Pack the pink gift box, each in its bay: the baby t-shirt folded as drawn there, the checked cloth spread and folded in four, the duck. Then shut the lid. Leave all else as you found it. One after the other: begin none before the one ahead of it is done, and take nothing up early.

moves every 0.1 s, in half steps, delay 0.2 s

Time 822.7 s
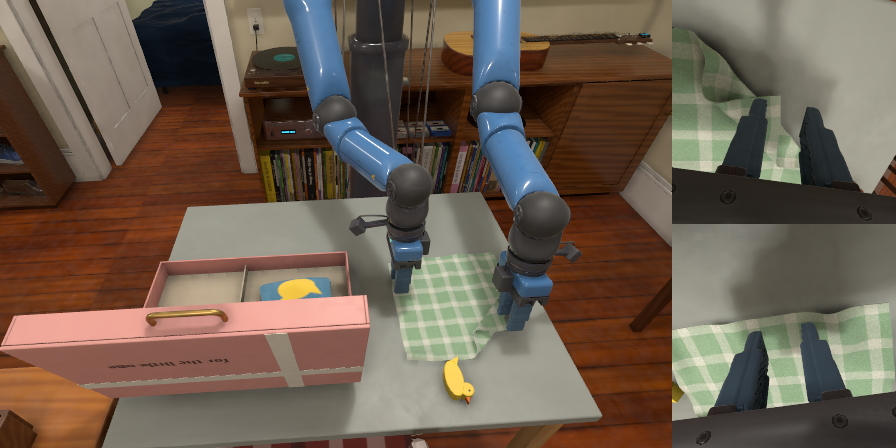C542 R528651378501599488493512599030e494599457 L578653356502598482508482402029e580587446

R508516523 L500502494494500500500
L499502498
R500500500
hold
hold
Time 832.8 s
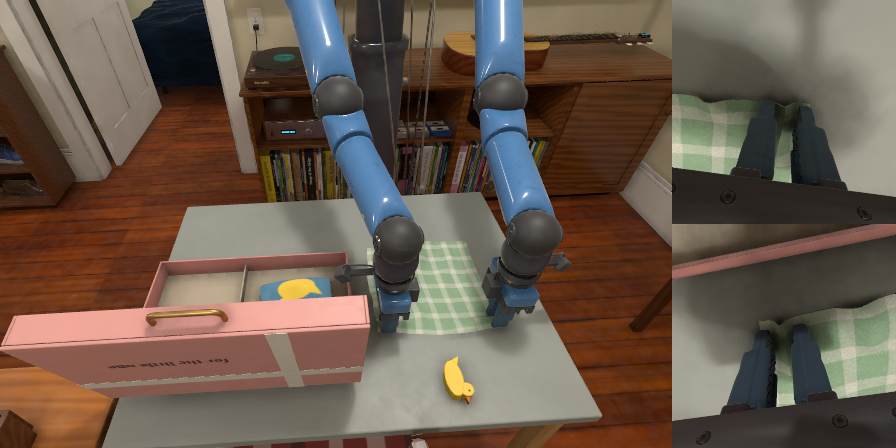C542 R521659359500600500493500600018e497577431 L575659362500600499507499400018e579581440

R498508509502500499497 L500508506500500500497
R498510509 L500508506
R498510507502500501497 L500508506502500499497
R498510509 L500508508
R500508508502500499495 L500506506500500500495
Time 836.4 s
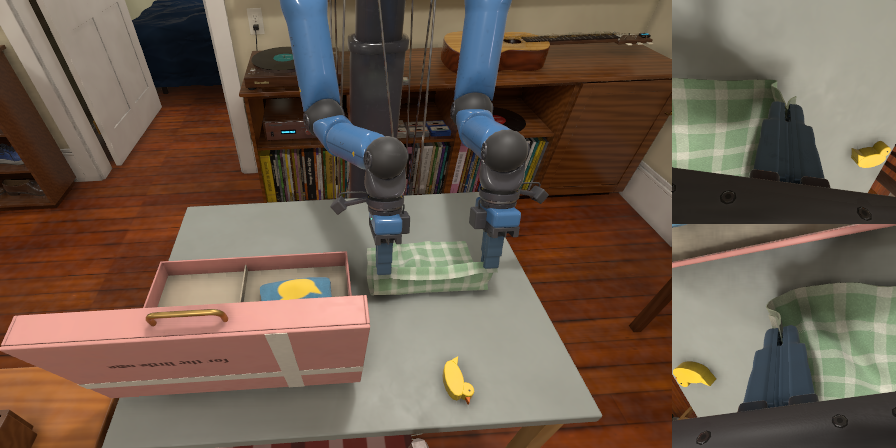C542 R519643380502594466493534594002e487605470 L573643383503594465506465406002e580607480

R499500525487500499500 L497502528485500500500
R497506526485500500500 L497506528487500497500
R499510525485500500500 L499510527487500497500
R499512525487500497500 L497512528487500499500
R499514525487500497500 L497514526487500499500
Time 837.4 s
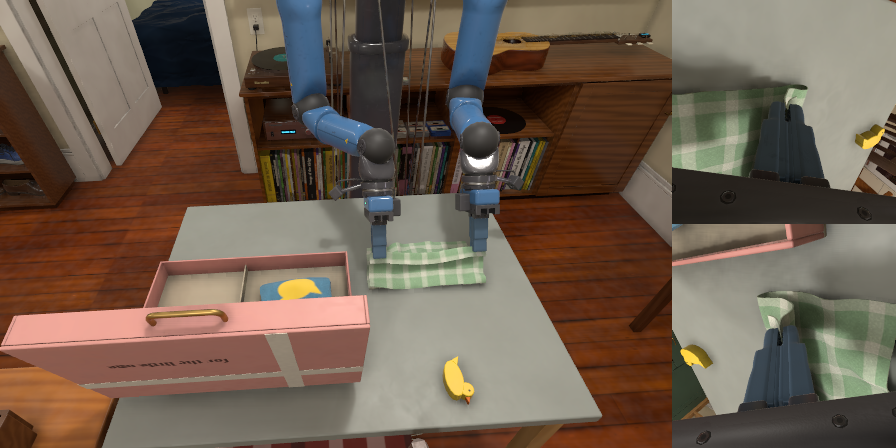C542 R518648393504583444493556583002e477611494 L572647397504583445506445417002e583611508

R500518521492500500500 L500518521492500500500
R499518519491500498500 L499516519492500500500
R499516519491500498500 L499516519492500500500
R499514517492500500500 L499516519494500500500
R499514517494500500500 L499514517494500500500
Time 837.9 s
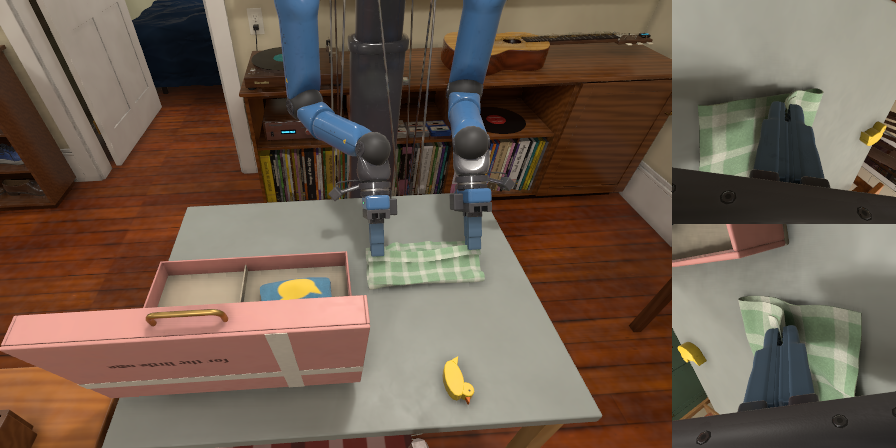C542 R518653399505578437494563578002e473611502 L572652403504578437506437422002e584610518

R498514515494500500500 L498514515494500500500
R498514515494500500500 L498512515494500500500
R499512513 L500512515496500499500
R500508508 L500508508
L499502502
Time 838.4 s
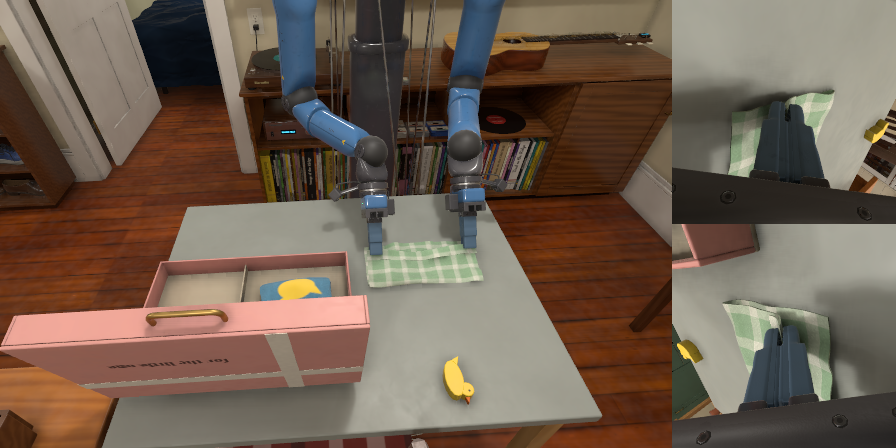C542 R518657403505574433494567574002e469610507 L571656408505574433505433426002e586609524

hold
hold
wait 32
R499498498498500501510 L501496498498500501510
R500494494498500501515 L501494496498500501515
R500492494 L500492494
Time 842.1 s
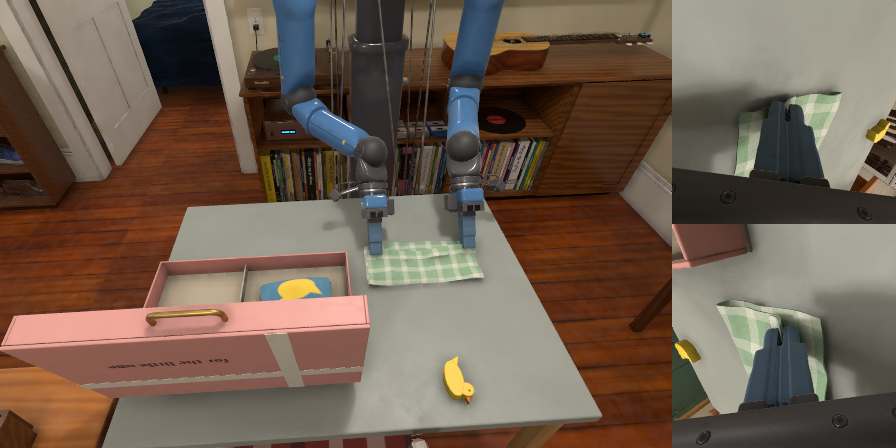C542 R518657404505574433494567574002e468610508 L571657409505574433505433426002e587609526

R500490494500500500521 L500490494500500500524
R501494496 L500490494
R500496494502500499509 L500492494500500500511
R500492494 L500492492
R499494496500500500509 L500492492499500498509
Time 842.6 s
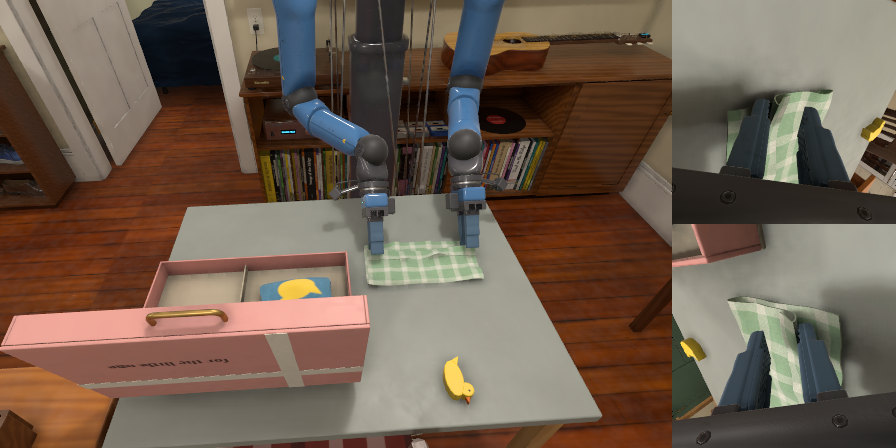C542 R518655402504573432494568573026e469610507 L572655407504574433505432426026e586609525

R500492494 L500490494
R500494494 L501492496500500500500
hold
L500498500
hold
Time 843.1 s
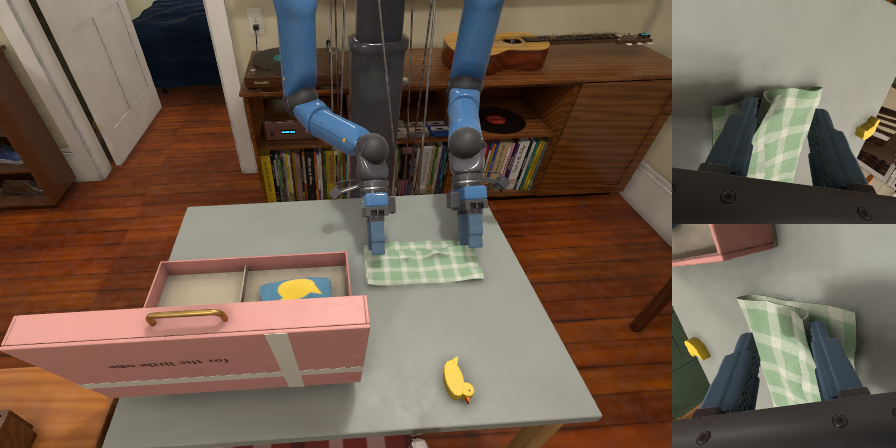C542 R518653401505574432494568573044e470610506 L572653405505574432505432427044e586609523

L500500500
hold
hold
R501498504506500500503 L499498502506500500503
R503494510515500500505 L496498507515500502505
R503494512519500501500 L494498508519500501500
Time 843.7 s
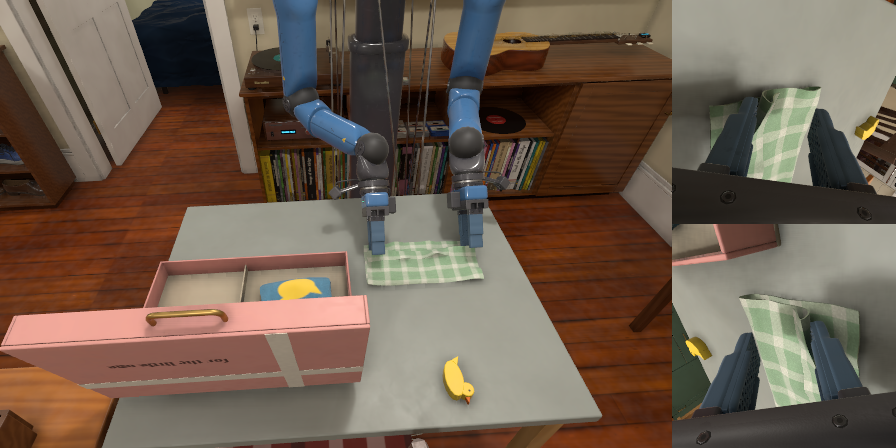C542 R518653401505574433494567574044e470610506 L572652405505574433505433426044e586609523

R504496513519500501507 L494498508519500501503
R505498511521500500500 L491498507521500502500
R506500507523500500500 L491500505521500502500
R507502504523500502500 L490502503523500502500
R509502502524500504500 L490502501525500501500
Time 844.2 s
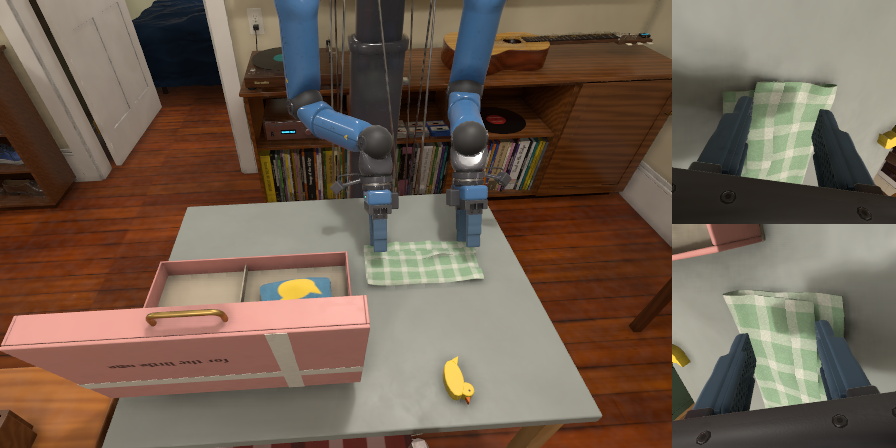C542 R519652404504585447494553585051e473611502 L570652407504585447506447415050e585610517

R510502499525500501500 L489502499525500501500
R512504499525500501503 L489504497526500503503
R512504499526500503500 L487504497526500503500
R512502499526500503500 L487502497525500501500
R510502499525500501500 L486502496525500501500
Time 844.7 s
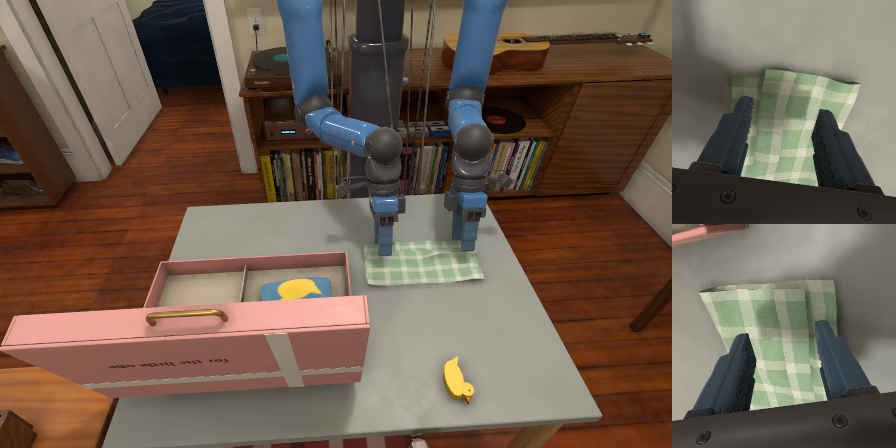C542 R522653404503595468493532595051e479610492 L567653407502595469507469405050e582611504

R510502499525500501500 L486502496525500501500
R510504499523500502500 L489504497523500502500
R510506499523500502500 L491508496521500502500
R508510498521500502500 L491510496521500502500
R508512498519500501500 L489510499521500500500
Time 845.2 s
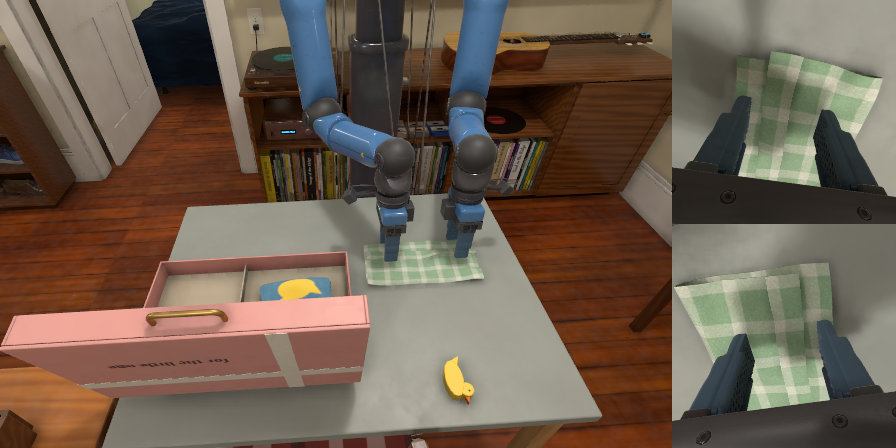C542 R525654404501600491492509599054e486608479 L563654406501600491507491401053e579609490

R508512498517500501500 L491512498519500501500
R508510500517500501500 L491512498515500502500
R504506499 L496506499509500502500
hold
hold
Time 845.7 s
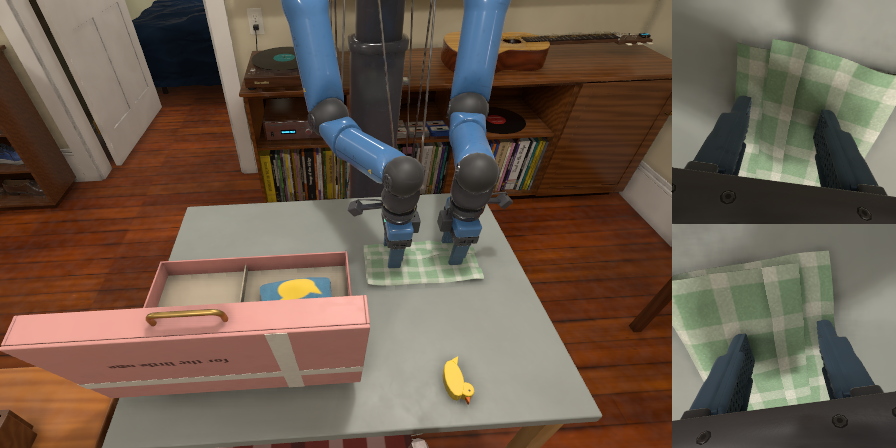C542 R527657403499600509492491599054e490605469 L561657405499600509507509401053e577606479

R501498502
hold
hold
R501502504 L499502504
R501502510 L498502509
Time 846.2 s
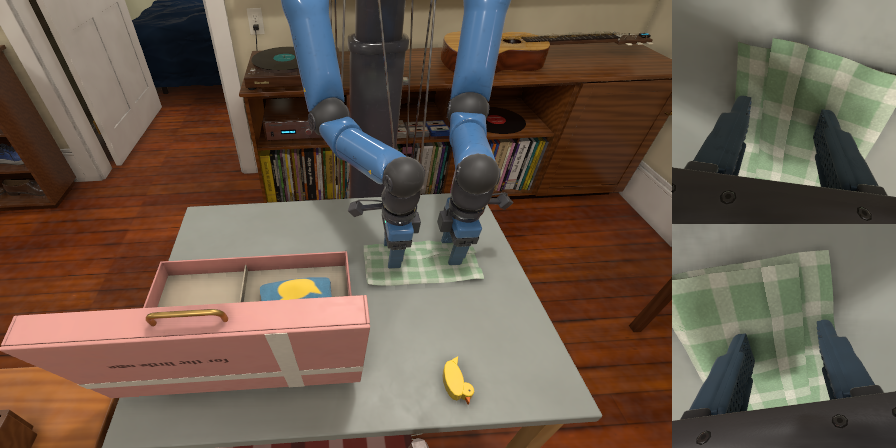C542 R527657403500600508492492599054e490604469 L561657406499600509507509401053e577606478

R500500515 L499500513499500498500
R498500515 L498500515
R498500515 L498500515
R498500515 L500500515
R498500515 L500500516
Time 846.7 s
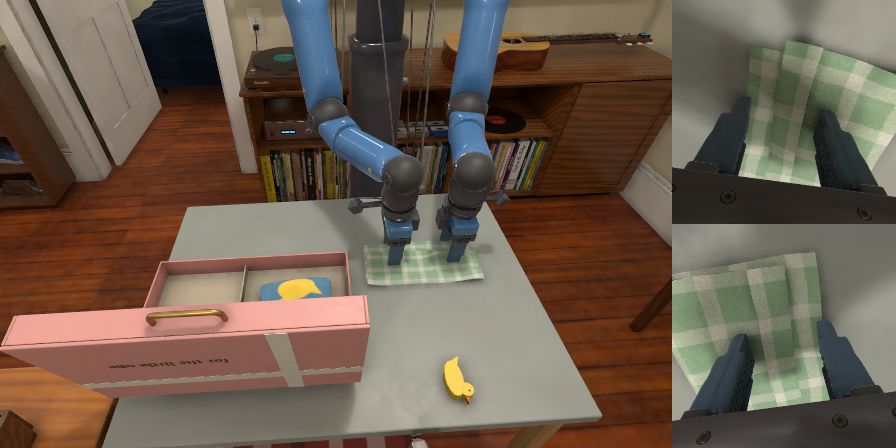C542 R527658406500600508492492599054e490605471 L560658408500600509507509401053e577607481

R499500517 L499500517
R499500519 L499498517
R499500519 L499500519
R499498519 L497500519
R499500519 L497500519
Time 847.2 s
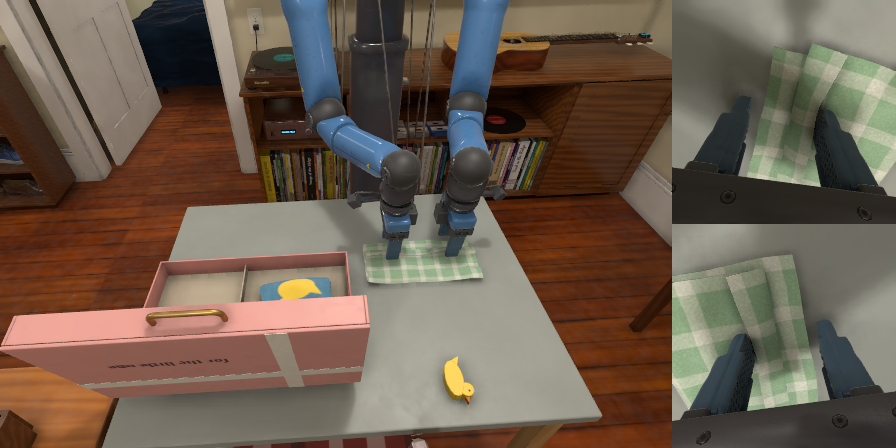C542 R526658411500600508493492599054e488607475 L560658413500600509507509401053e578608485

R499500519 L499498519498500501500
R499500519 L499498519
R498500521498502501500 L499500519
R498498521 L500500521498500501500
R499498519498500499500 L497498519
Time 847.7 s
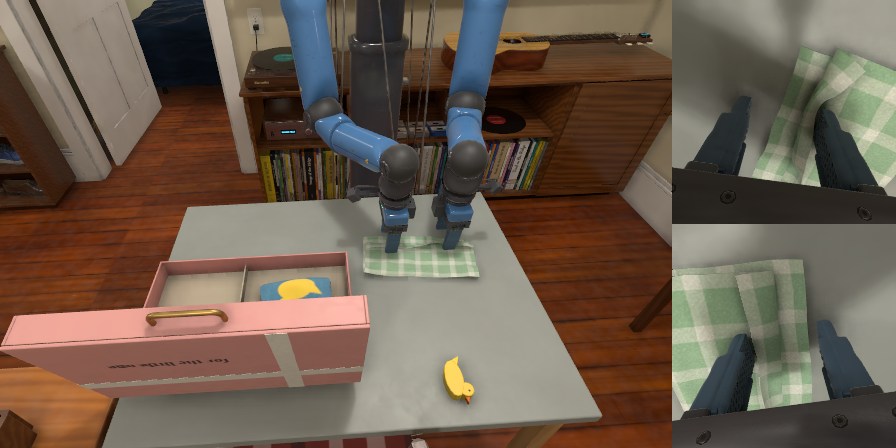C542 R526658416500600508493492599054e486608479 L560658418500600508507508401053e578609490

R499498519 L497498519498500499500
R499496517498500501500 L499496517498500499500
R499494517496500501500 L499494517496500499500
R498492515496500499500 L500492515
R499492513496500499500 L499492513496500501500
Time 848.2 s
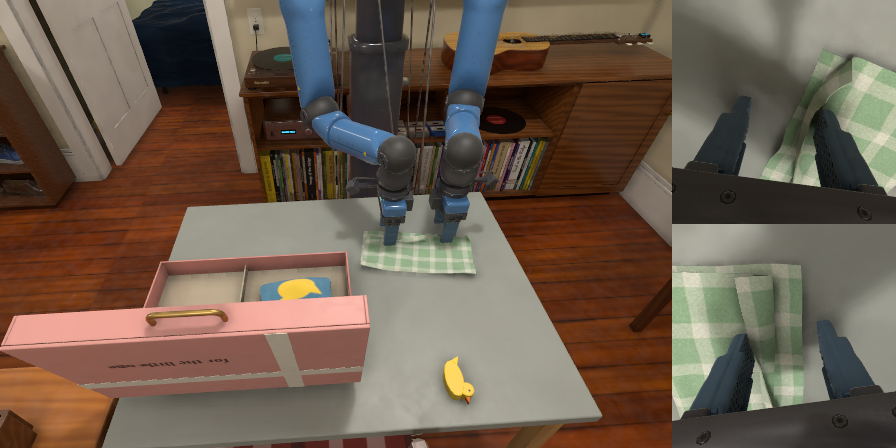C542 R526657421500600506493494600054e484609484 L559657423500600505507505400053e580610496

R498490509496500499500 L499490511494500500500
R500488506494500500500 L500488506494500500500
R499486504494500500500 L499486504496500499500
R501486502494500500500 L499486502496500499500
R501486502 L501486502494500500500
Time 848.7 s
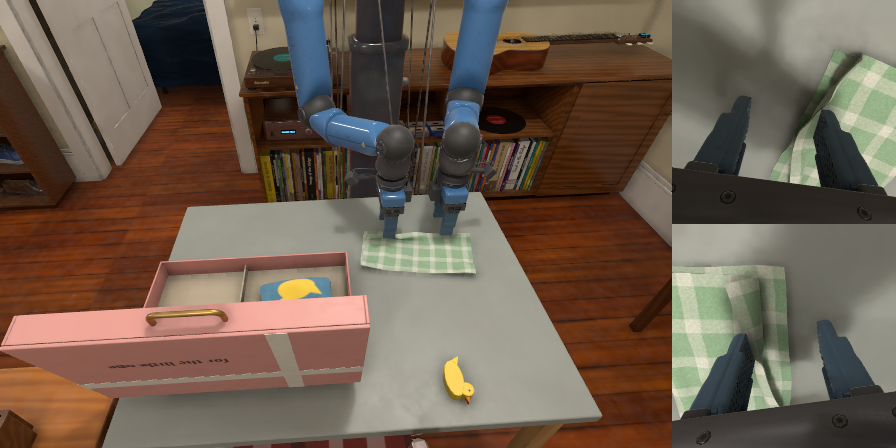C542 R526654424500600500493500600054e482610488 L559654426500600500507500400053e581611501

R500486500496500501500 L500486500
R500492500 L500492500498500501500
hold
hold
hold
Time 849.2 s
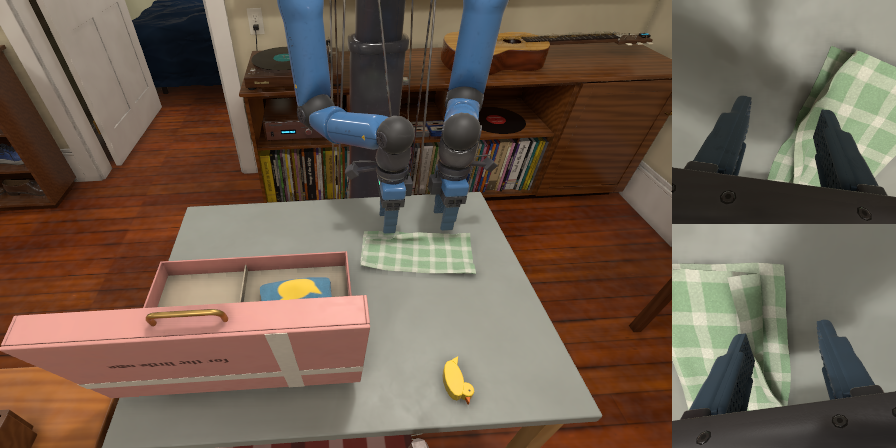C542 R526651424500600497493503600054e481610490 L559651426500600497507497400053e581611503

R498496492499502498494 L496496493500502500495
R496494487502504499487 L491494484502504499487
R495494481502504499500 L490494480502506499500
R494494479502504499478 L490494478502506499479
R492496479504506499500 L487496477504508499500
R492496479504506501490 L487496475504508501489
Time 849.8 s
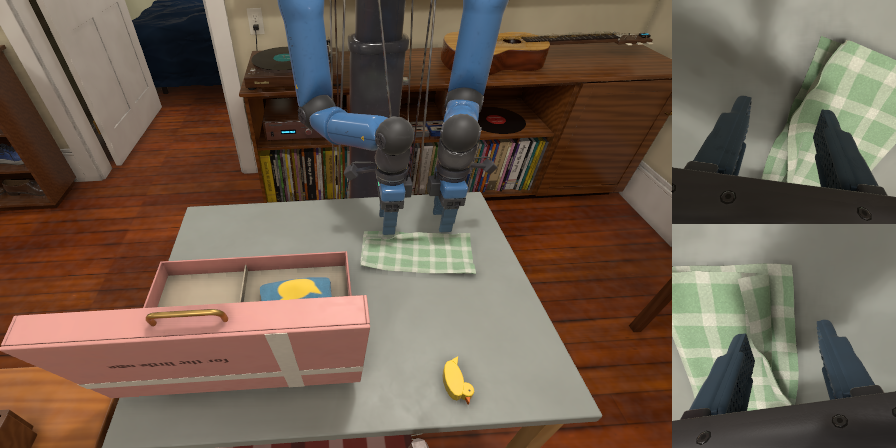C542 R525650422500600498495502600054e482610488 L558650424500600497505497400053e580610499

R492498477504506501500 L488498472504506501500
R493502475504508501494 L487500470504506501494
R491506476504508501500 L486504471504508501500
R491508476506508500494 L486506471506506500495
R492508477506508500500 L486508473506506500500
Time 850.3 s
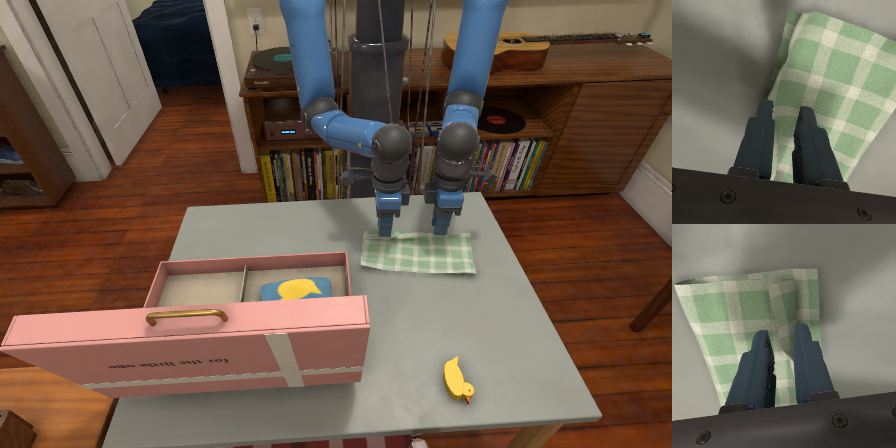C542 R523650415500600502501498600019e484609482 L554650416500600501498501400020e577609490

R493510483504506501500 L490508478504506501500
R495512489504504501500 L492512486504504501500
R496514495 L493514491504502501500
R499516496502500499500 L496518495
R499518498502500499500 L497520497
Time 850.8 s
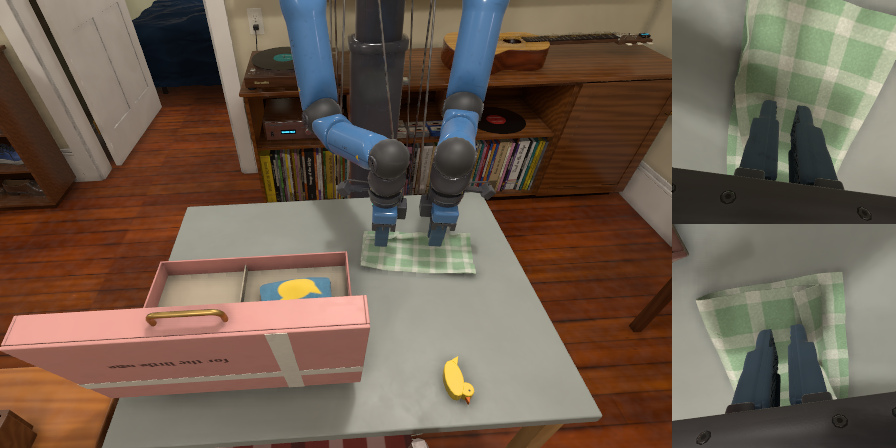C542 R521653410500600507508493599013e486607476 L551653410500600507492507401015e574607481

L498512499
R500502500 L500504500
hold
L500500500502500499500
L500498500
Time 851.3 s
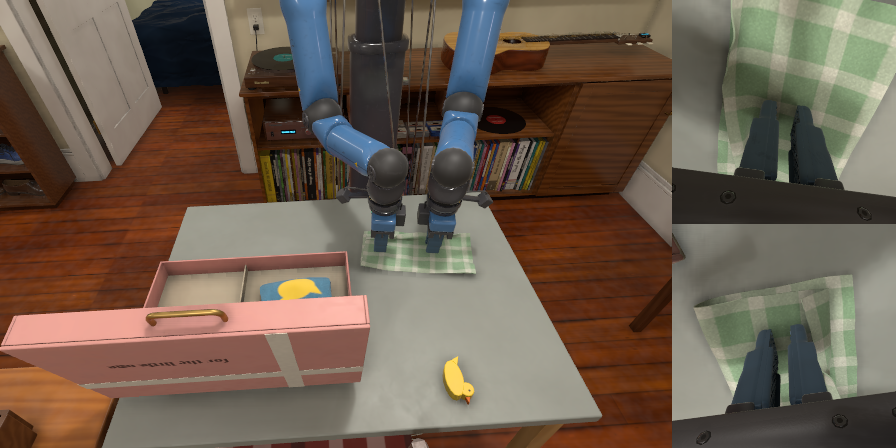C542 R520656409500600508508492599013e486607476 L550656409500600508492508401015e574606480

hold
hold
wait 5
R500502500 L500502500
R500504500 L500504500
R501504502 L500504500
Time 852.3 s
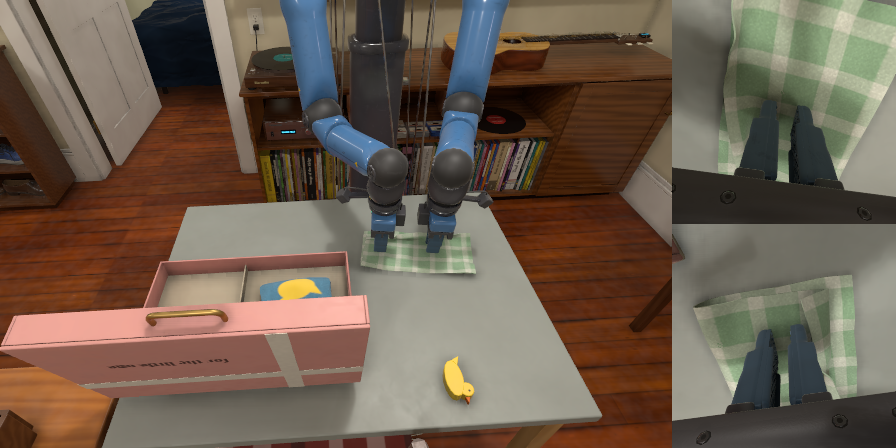C542 R520656409500600508508492599013e486607476 L550656409500600509492509401015e574606479

R501504502 L501504502
R500504500 L501504502
R498504501 L500504500
R498504501 L498504501
hold
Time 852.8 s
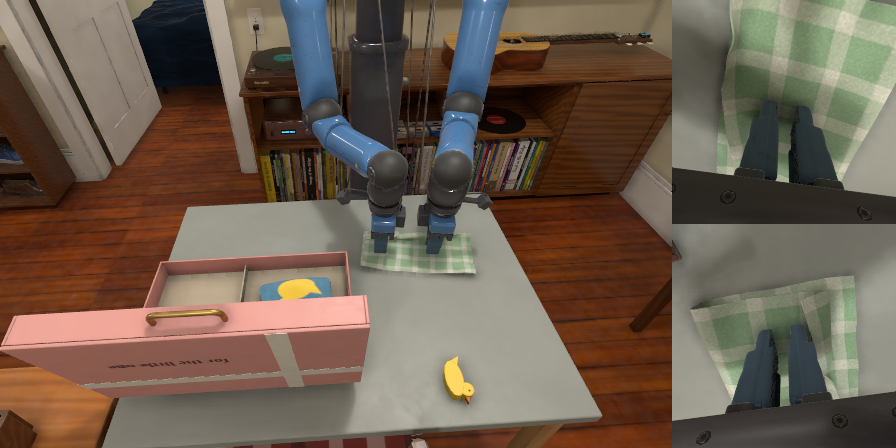C542 R521657409500600508508492599013e486607476 L551657409500600509492509401015e574606480

R500502500 L500504500
R501504502 L500504500
R501504502 L501504502
R500502500 L501502502500500500497
R500502500
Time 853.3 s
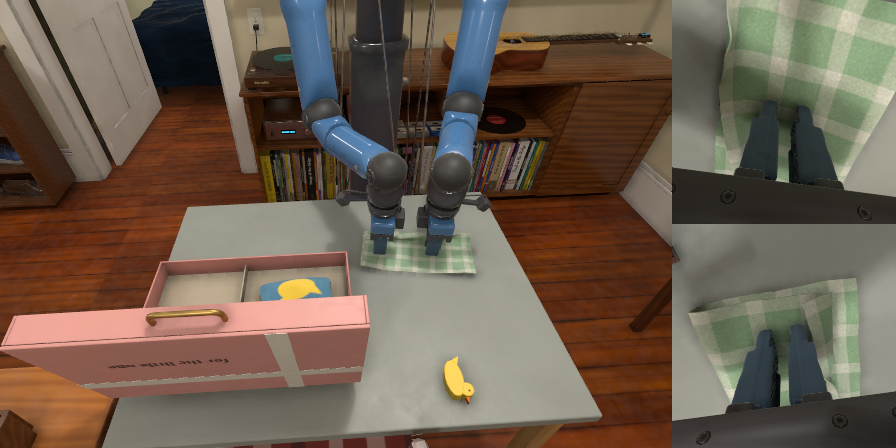C542 R520658409500600508508492599013e486607476 L550659409500600509492509401015e574606480

R501502502500500500506 L501502502500500500504
R501502504 L501502504
R502502506501500502511 L502500506500500500512
R500502508 L500500506
R500502506500500500505 L499502504500500500505
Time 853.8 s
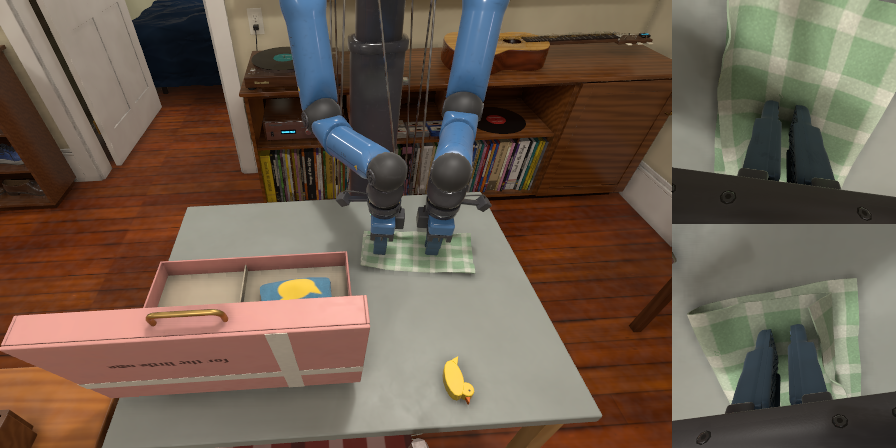C542 R520659410500600508508492599014e486607477 L550659409500600509492508401012e574606480

R500504506 L502500506
R500504506502500499504 L502500506501500502505
R500504508 L500502506
R500504508502500499505 L500502506500500500505
R500504508 L500500506
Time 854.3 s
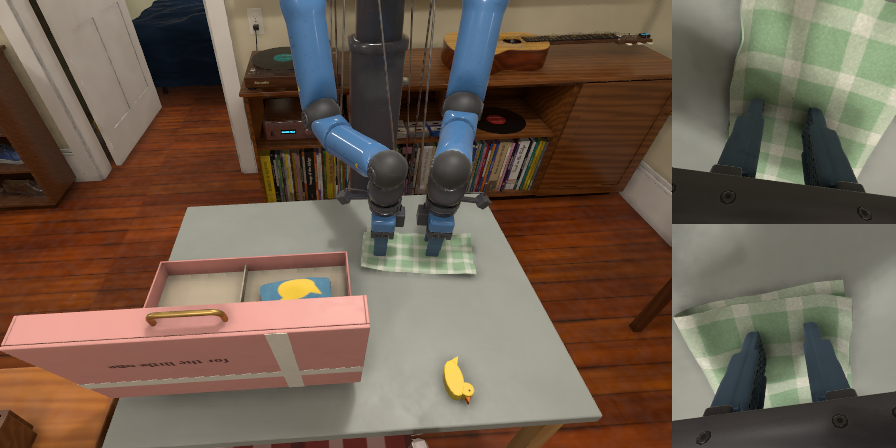C542 R521659411500600508508492599034e485608478 L551659411500600508492508401034e575607482

R500506506500500500505 L502500506502500499505
R500504508 L502500506
R500504508502500501505 L499502504500500500505
R500504508 L499500504
R500506506502500499505 L500500506500500500505
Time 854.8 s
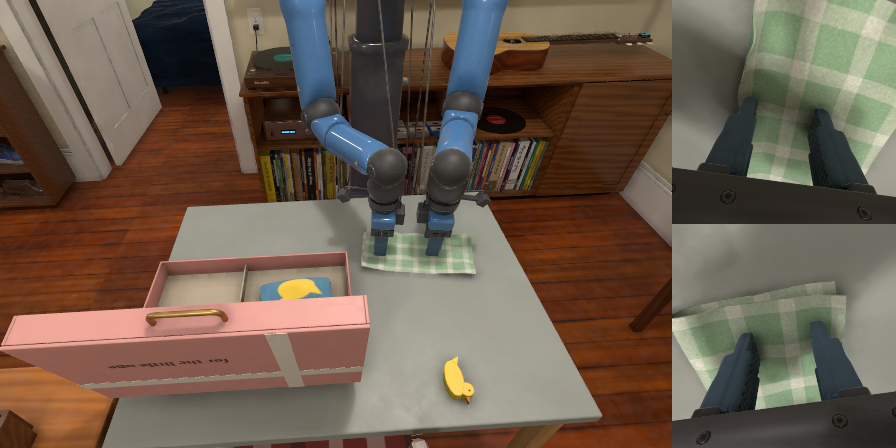C542 R521659412500600507508493599044e485608479 L551659412500600509492508401044e575607483

R498504509
R498504509502500501505 L501502504502500499505
R500504508 L502500506
R500506506502500499505 L502500508500500500505
R500506508 L500502506
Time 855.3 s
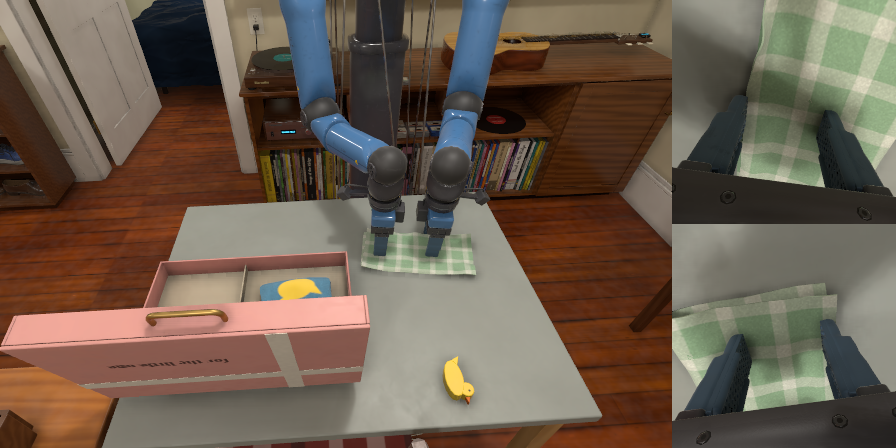C542 R521658414500600507508493599059e484609480 L551658414500600508492508401059e575608485

L499502504
R500504506
hold
L500500500
hold
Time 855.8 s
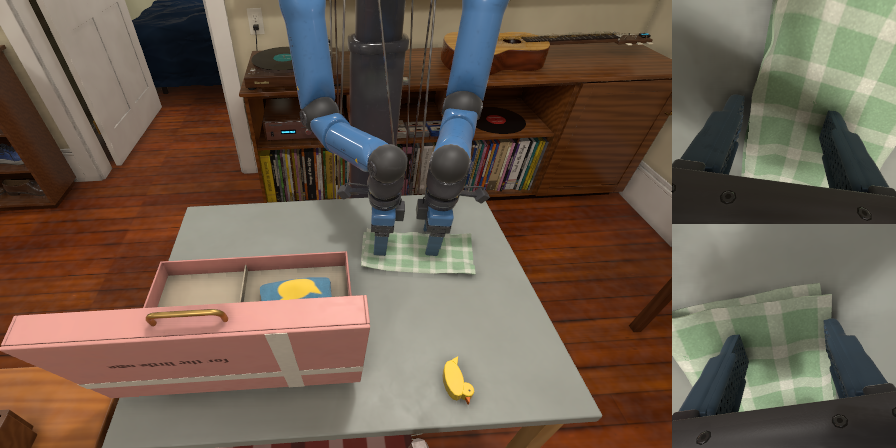C542 R521658415500600507508493599064e484609482 L551658415500600508492508401064e576608486

R499498502 L500494500
R499484502501502502500 L500482500498500501500
R500472500498500501497 L501472498496500501497
R501466498494498500500 L504468499492498500500
R499466496490494501491 L506466498489496499491
R498466494488492501500 L506468498487496499500
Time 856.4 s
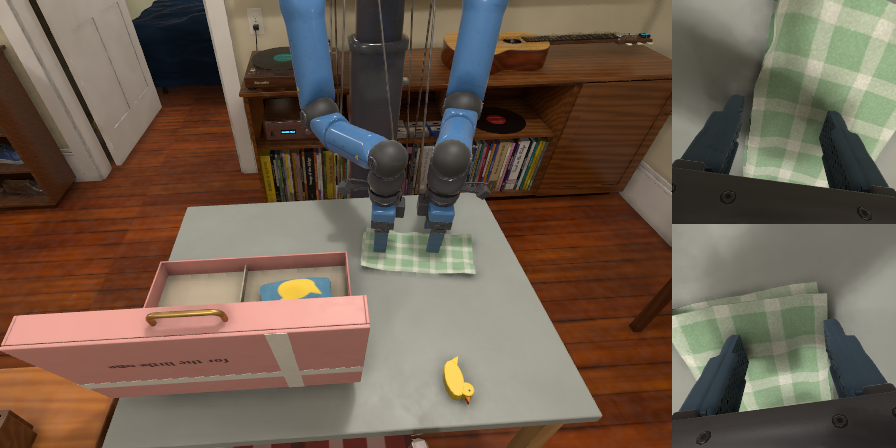C542 R521655416500600507508494599064e484609482 L551655415499600507492506401064e576608486

R497466490485490500489 L507468496485494500494
R494468487485490500500 L511468495485494500500
R494470485485490500494 L513468494485494500494
R493472483485490500500 L515470494485494498500
R491474482485492500495 L517472493485494498495
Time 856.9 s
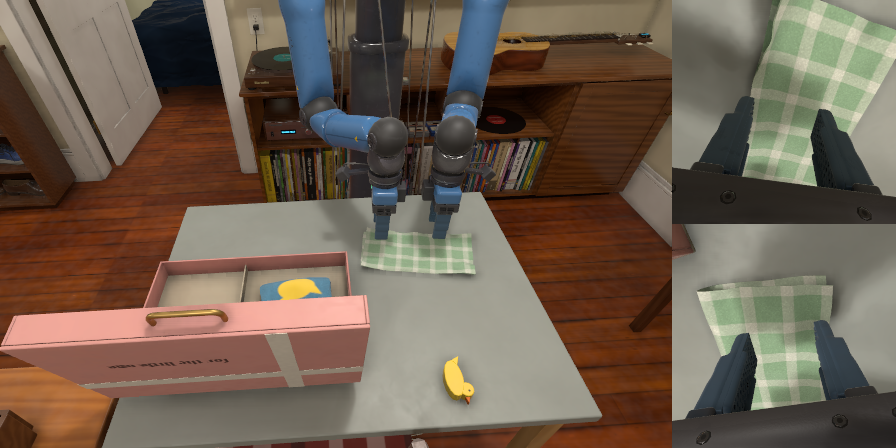C542 R520646413499600494500506600049e483609484 L553646414500600494496494400049e577609491

R491476482485492500500 L519476495485494500500
R491482482487492499496 L517480495487494499496
R491486482488492501500 L517484495487496499500
R494490487492494500500 L513488496492498500500
R498496494
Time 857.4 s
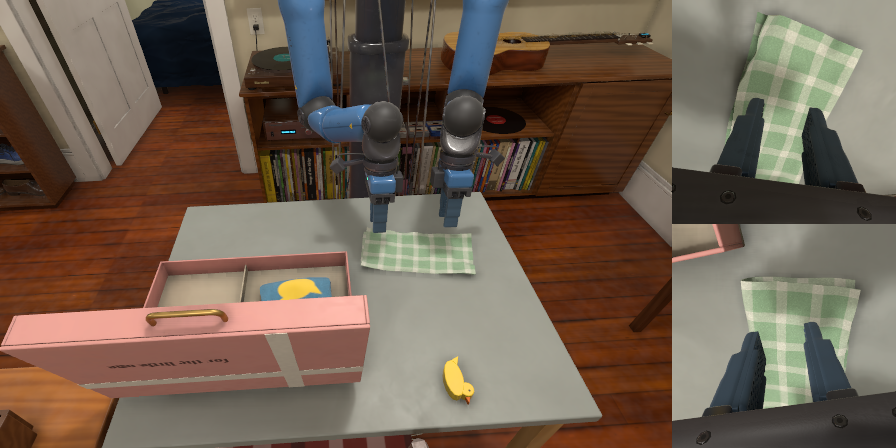C542 R518639408501598481492519598034e482610485 L558639412501598480502480402034e579610495

hold
R500500500
hold
L504504501502500499496
L513510501506502500500
L520518498510504499491
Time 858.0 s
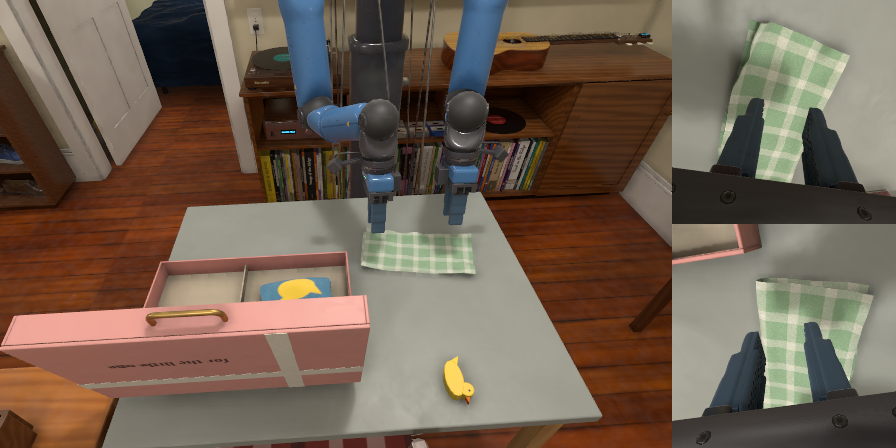C542 R517638407501597478490522597034e482610486 L559637412501597477503477403034e579610497

L522522496515504500500
L522526498516506500485
L522528498516506500500
L522532498516506500480
L518532499516506500500
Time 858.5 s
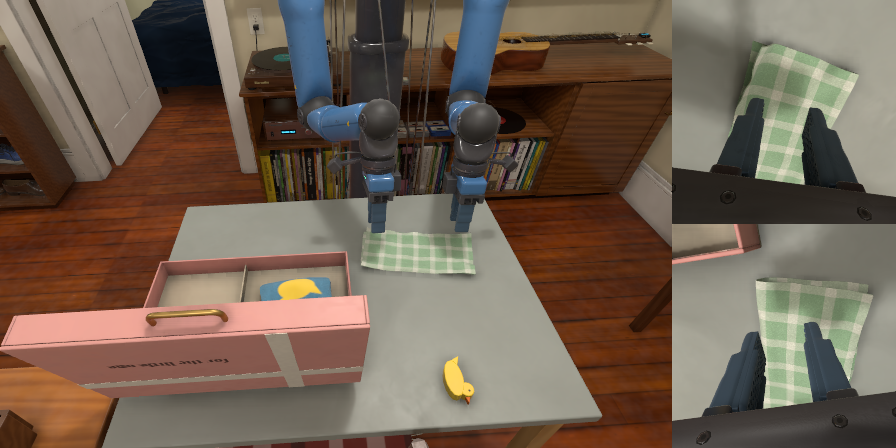C542 R517638407501597478490522597034e482610486 L564642412501599487500487401034e580610493

L516532500515506500500
L514534498513504501500
L512534499513504501500
L510532499513504501500
L506524500509502502500
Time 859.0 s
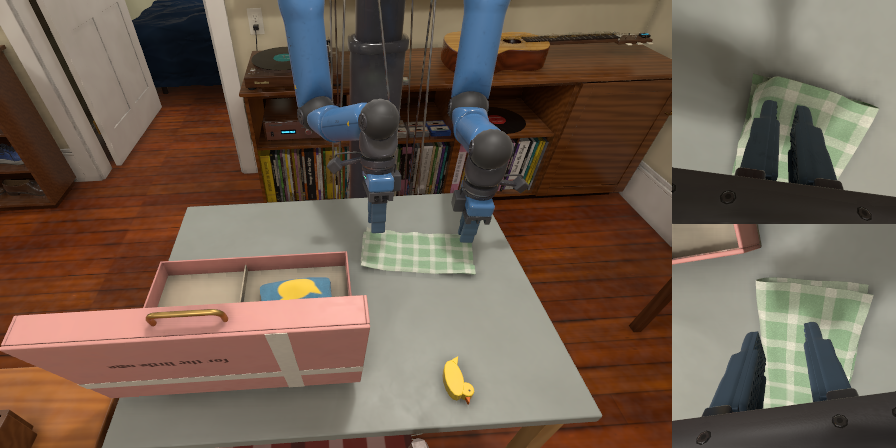C542 R517638407501597478490522597034e482610486 L569652411500600502494502400014e580609487

L502510499
hold
hold
hold
L500502500
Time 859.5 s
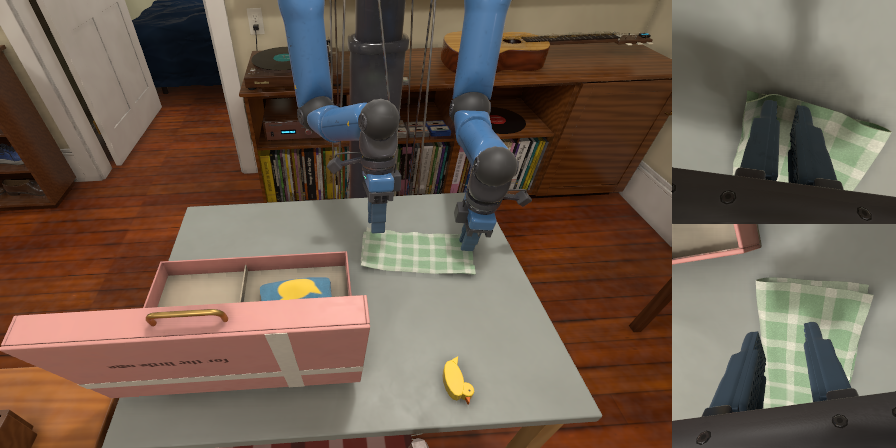C542 R517638407501597478490522597034e482610486 L571657411499600509493508401014e580608485

hold
L500504500
hold
L501502502
L501502502
L500504500
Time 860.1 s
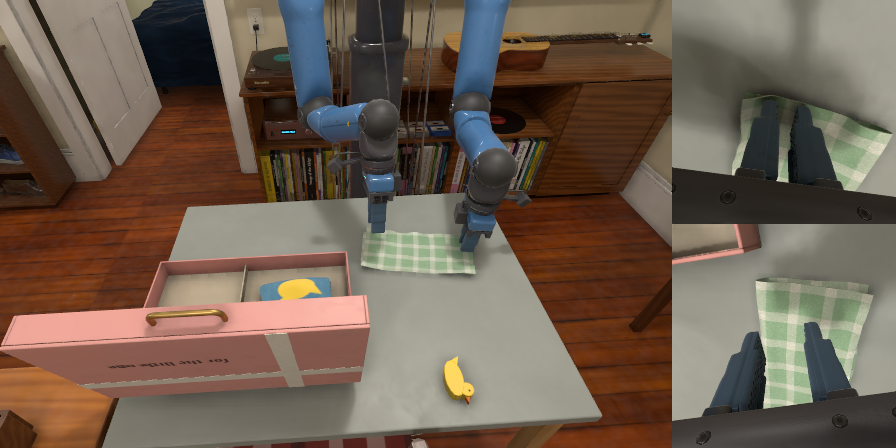C542 R517638407501597478490522597034e482610486 L571658411499600508493508401014e580608485

L500504500
L500502500
L501502502500502500505
L501504504
L499502504500500500510
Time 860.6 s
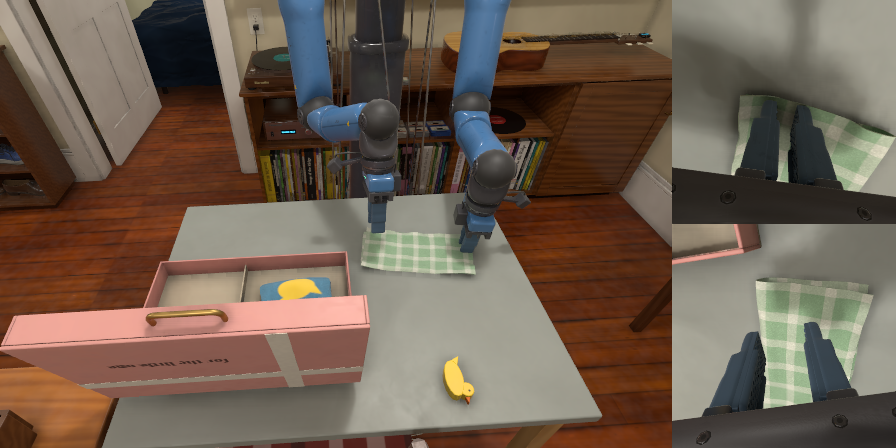C542 R517638407501597478490522597034e482610486 L571659411499600508493508401014e580608485

L500500506
L500502506500500500505
L502502506
L502502506502500499505
L500502508
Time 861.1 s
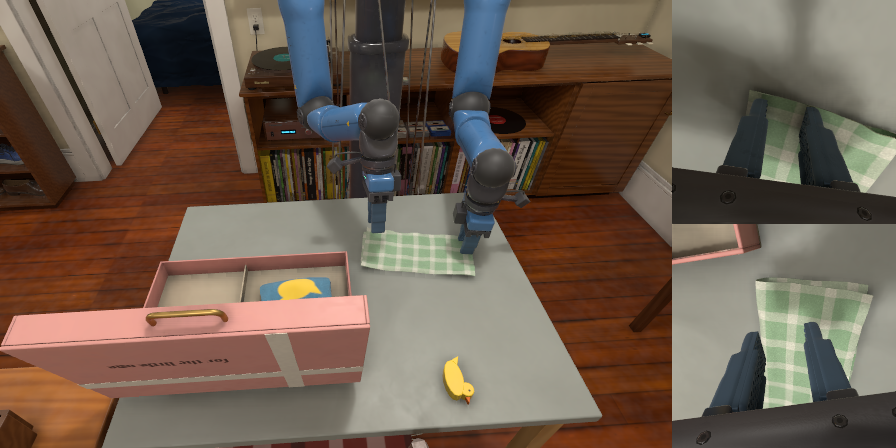C542 R517638407501597478490522597034e482610486 L571659412499600508492508401029e580608486

L500504508500500500505
L500502508
L500502508502500499505
hold
L502504506
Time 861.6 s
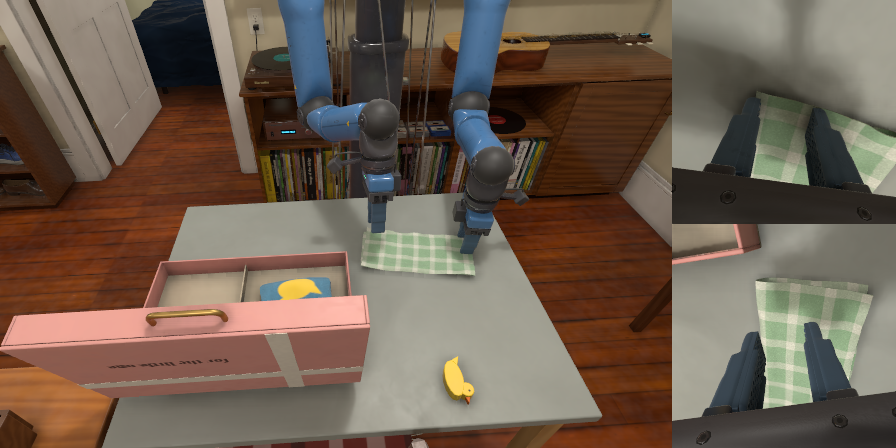C542 R517638407501597478490522597034e482610486 L571659413500600508492508401039e580609488

hold
hold
hold
L501484502498500501500
L501470502496500501497
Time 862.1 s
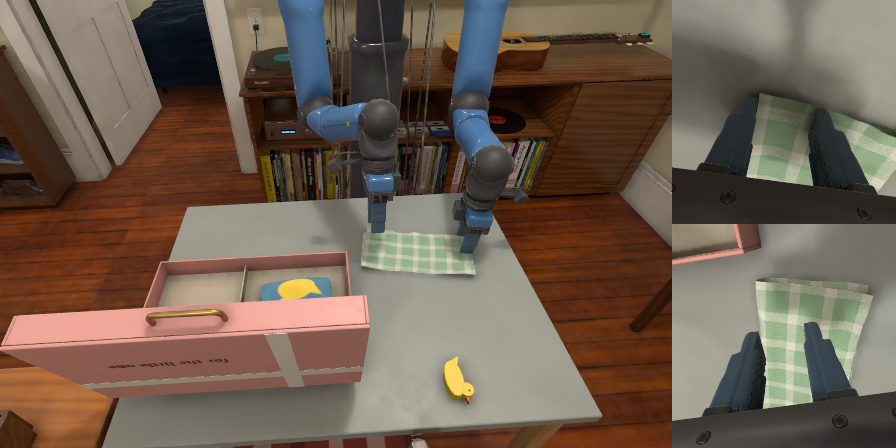C542 R517638407501597478490522597034e482610486 L571659414500600508492508401044e580609489

L498462501492496500497
L498462501488490501496
L495460497485486500500
L491460496484486500500
L489464497484486500500
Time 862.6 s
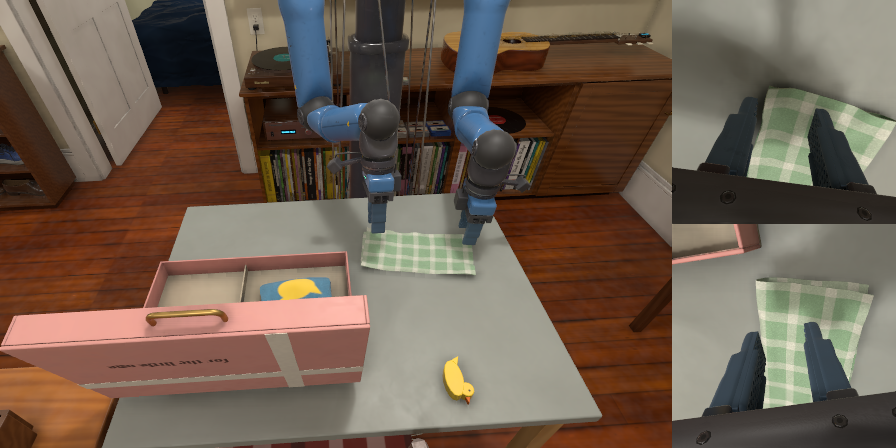C542 R517638407501597478490522597034e482610486 L571651415499600502495502400040e581609491

L486468496484486500495
L484472494484486500500
L482476497485486500500
L482482497487488499500
L484486496489490499500
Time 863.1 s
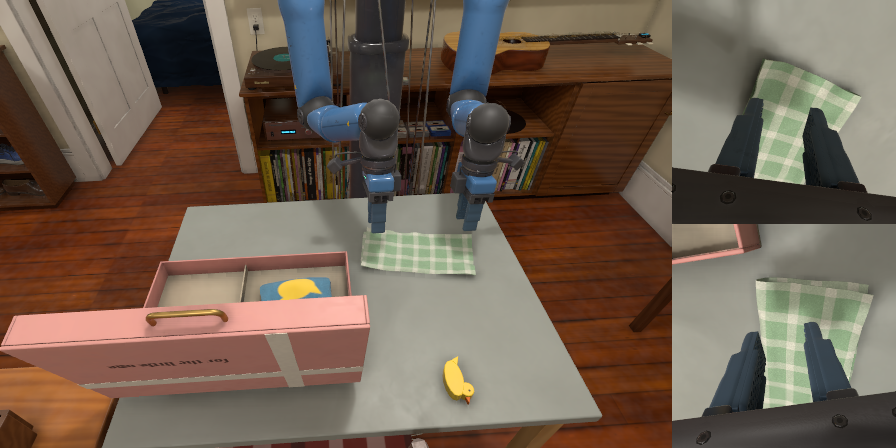C542 R517638407501597478490522597034e482610486 L568642413500599486509486401035e581610496

L489494499494496500500
hold
L500500500
hold
R500498500 L500498500
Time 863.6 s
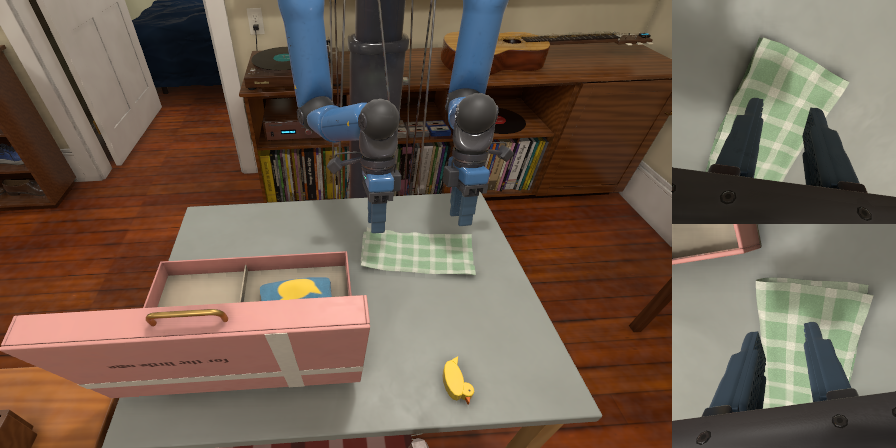C542 R517638407501597478490522597034e482610486 L564639413501598478516478404035e580610498

R500488500e500490500 L500488500e501490502
R500472500e500472500 L500472500e501472502
R500462500e499460502 L500462500e501460502
R500460500e499458502 L501460502e501458502
R501466502e499464502 L501466502e501464502
R500480500e501480502 L500480500e501480502
